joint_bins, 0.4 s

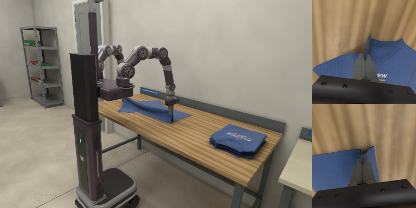R joints 19 41 36 87 -2 10 -106, 433 -315 89, 8 -3 -100, -100 1 -8, 5. L joints 18 44 31 90 1 10 -109, 439 309 90, 8 2 -100, 100 -1 8, 4. Torso joints 822. Base. Camera -765 -1225 617, 71 64 -29, 68 -73 4

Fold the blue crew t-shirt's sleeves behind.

123 114 118 128 128 141 133 0 124 114 119 128 130 140 131 1 128 128 128 128
